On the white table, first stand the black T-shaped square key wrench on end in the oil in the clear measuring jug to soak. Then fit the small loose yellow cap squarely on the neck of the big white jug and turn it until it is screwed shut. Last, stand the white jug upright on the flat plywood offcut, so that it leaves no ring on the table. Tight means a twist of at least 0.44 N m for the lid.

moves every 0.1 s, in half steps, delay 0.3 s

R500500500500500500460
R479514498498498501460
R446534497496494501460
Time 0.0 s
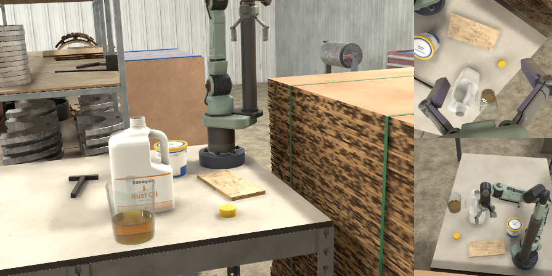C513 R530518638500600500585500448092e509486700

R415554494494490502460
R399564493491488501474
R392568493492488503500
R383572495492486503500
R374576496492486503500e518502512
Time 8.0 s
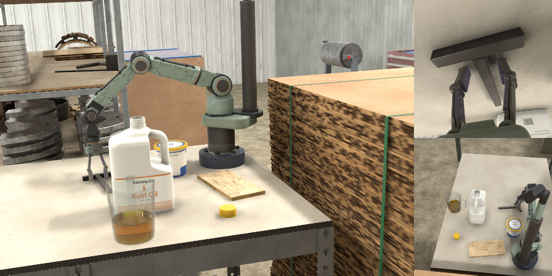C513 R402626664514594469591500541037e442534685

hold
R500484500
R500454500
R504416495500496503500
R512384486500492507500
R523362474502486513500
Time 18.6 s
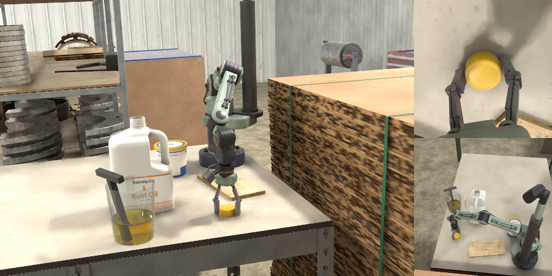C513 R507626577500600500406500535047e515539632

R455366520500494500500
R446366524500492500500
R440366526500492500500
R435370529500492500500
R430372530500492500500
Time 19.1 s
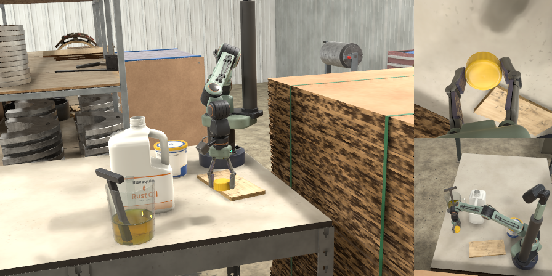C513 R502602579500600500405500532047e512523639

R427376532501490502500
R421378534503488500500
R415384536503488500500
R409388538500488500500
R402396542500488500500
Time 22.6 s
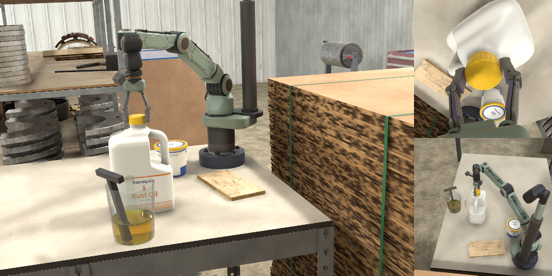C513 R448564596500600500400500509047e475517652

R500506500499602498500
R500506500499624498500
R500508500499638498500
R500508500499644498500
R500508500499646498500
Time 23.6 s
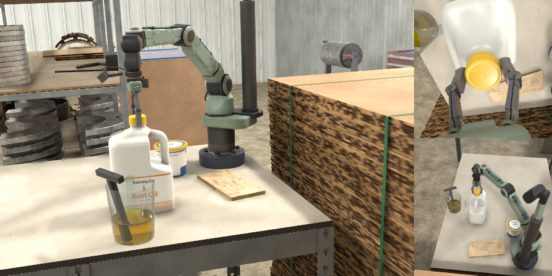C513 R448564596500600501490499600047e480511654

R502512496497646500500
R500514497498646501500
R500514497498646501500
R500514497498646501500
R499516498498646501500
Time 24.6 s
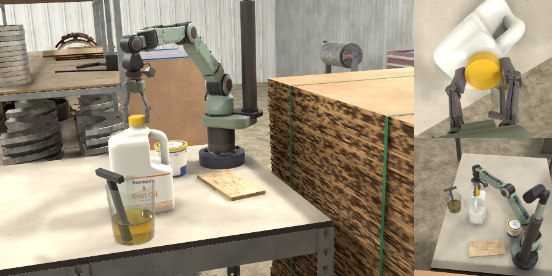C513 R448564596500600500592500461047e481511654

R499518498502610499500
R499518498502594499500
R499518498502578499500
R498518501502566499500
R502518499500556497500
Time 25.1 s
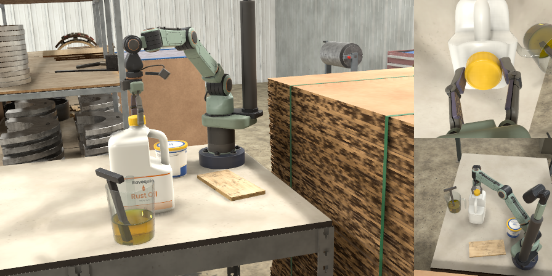C513 R448564596500600499527499404047e482516649

R502518499500548497500
R502516499500540497500
R502516499500534497500
R502516499500528497500
R502516499502524499500
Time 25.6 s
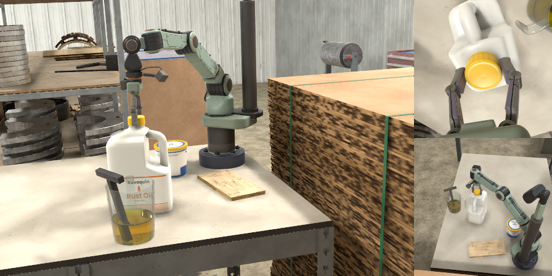C513 R448564596499600499486499401047e482518648

R502516499502518499500
hold
hold
hold
R499482498500502497500
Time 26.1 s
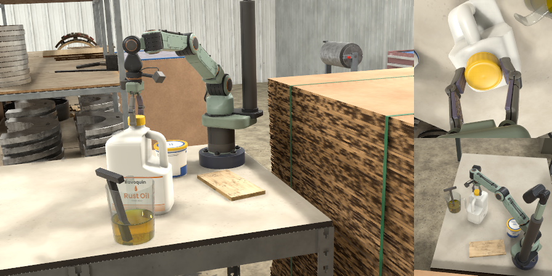C513 R448564596499600499472499404047e482519647

R506450501
R532436507500510497500
R563440516500520500500
R587462522500528500500
R596480528500532500500e522440545
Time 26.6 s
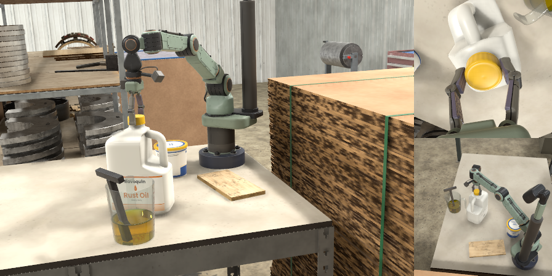C513 R448561596500600500470500405047e484518647

R596490532502532499500e498444556
R592494536502532499500e478448565
R585494537502530499500e473454566
R588494541500532500500e478454572
R598494548500536500500e487450578
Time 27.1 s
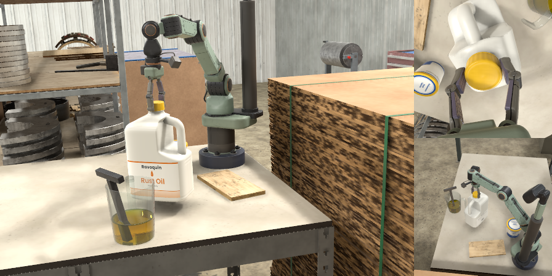C513 R465555600500600499451500413047e488506655

R608494558500540500500e497450583
R610496569500544500500e501456580
R606496577500548500500e497466576
R601496583502550499500e489476567
R594496588500550497500e480486558
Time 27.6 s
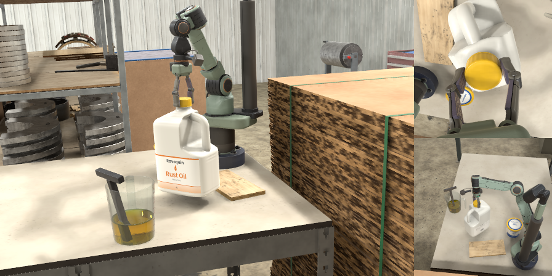C513 R485555610500600500431499428047e484497671

R588496592500550497500e472494550
R575496589502546499500e468502538
R561496579502540499500e470506526
R542496556502530499500e478506513
R523496533e486504508
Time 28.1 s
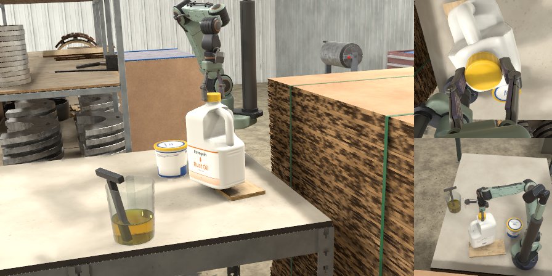C513 R505555627500600499410499456047e480494683

Re495502503
hold
hold
hold
hold
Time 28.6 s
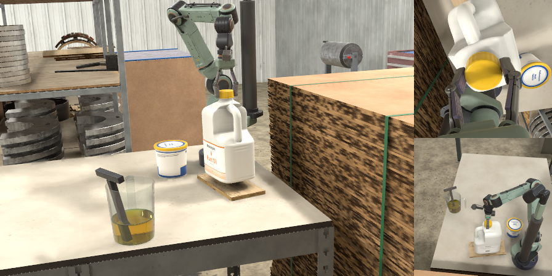C513 R512555637500600500404499471047e477495685

R502512499
R502528499
R500536500
R500530500
R500516500
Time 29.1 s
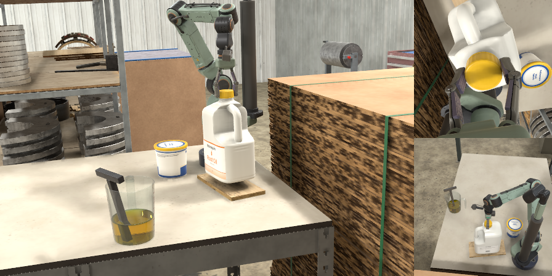C513 R512556637500600500404500472047e476496684

hold
hold
hold
R500502500500500500523
hold
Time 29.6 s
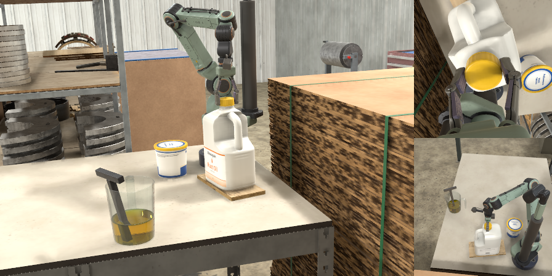C513 R512561636500600500404500472047e474497682

hold
hold
hold
hold
R500496500499500498510
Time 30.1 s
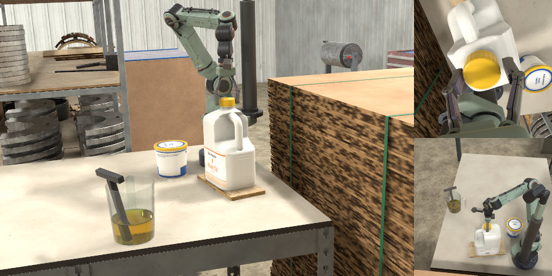C513 R512561636499600500404500472068e474497682

R500472500
R500442500
R500414500e562458549
R500402500e584452556
R500406500
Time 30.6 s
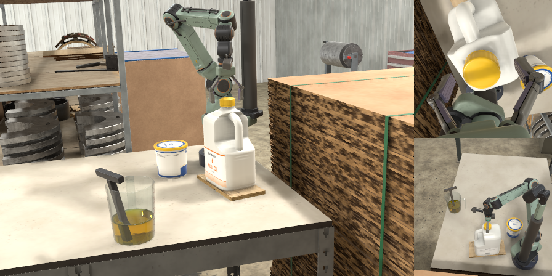C513 R512559636500600499404500471080e475496684

R500420500
R501448502
hold
hold
hold
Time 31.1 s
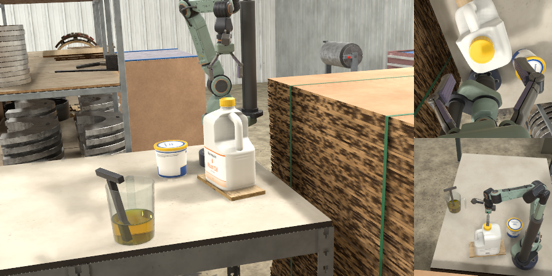C513 R512541636500600499404500472080e490488693

hold
hold
hold
hold
hold
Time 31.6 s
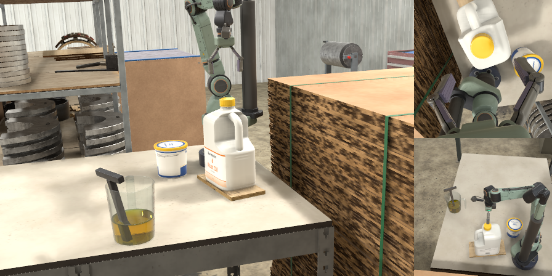C513 R512539637500600499404500472080e491488694

hold
hold
hold
hold
hold
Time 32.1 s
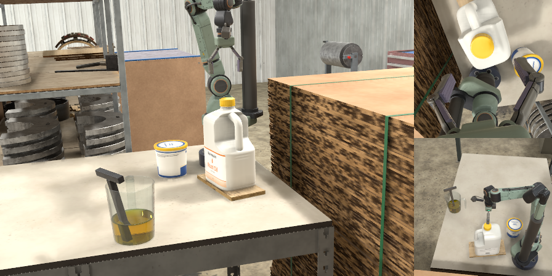C513 R512539637500600499404500472080e491488694

hold
hold
hold
hold
hold
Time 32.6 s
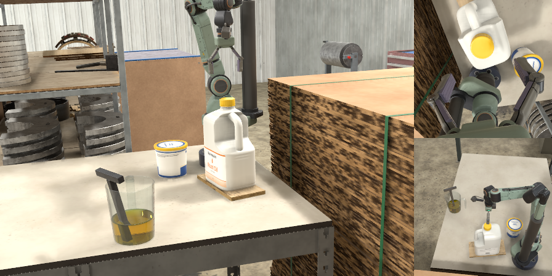C513 R512539637500600499404500472080e491488694

done
